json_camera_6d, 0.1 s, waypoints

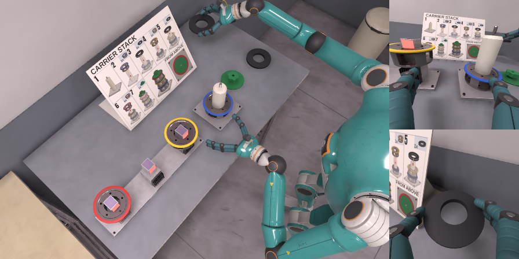R 36 -456 1328, -84 9 54, 14 -92 37, 98, tips 0 -62 145, 12 45 147, -12 61 146. L 106 4 1174, -73 -51 46, 67 -68 31, 126, tips 0 75 145, 12 -74 147, -12 -75 147. Base. Camera 1130, 0 -46 -89
{"right": {"position": [0.036, -0.456, 1.328], "rotation": [-0.530, -0.381, -0.757, 0.136, -0.920, 0.368], "gripper": 0.098, "thumb": [0.000, -0.062, 0.145], "index": [0.012, 0.045, 0.147], "middle": [-0.012, 0.061, 0.146]}, "left": {"position": [0.106, 0.004, 1.174], "rotation": [-0.153, -0.526, -0.836, 0.667, -0.680, 0.306], "gripper": 0.126, "thumb": [0.000, 0.075, 0.145], "index": [0.012, -0.074, 0.147], "middle": [-0.012, -0.075, 0.147]}, "base": [0.000, 0.000, 0.000]}

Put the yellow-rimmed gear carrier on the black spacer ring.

{"right": {"position": [0.056, -0.394, 1.251], "rotation": [-0.519, -0.292, -0.803, -0.063, -0.924, 0.377], "gripper": 0.083, "thumb": [0.000, -0.050, 0.146], "index": [0.012, 0.043, 0.147], "middle": [-0.012, 0.047, 0.147]}, "left": {"position": [0.046, 0.052, 1.115], "rotation": [-0.154, -0.507, -0.848, 0.587, -0.737, 0.335], "gripper": 0.126, "thumb": [0.000, 0.075, 0.145], "index": [0.012, -0.074, 0.147], "middle": [-0.012, -0.074, 0.147]}, "base": [0.000, 0.000, 0.000]}
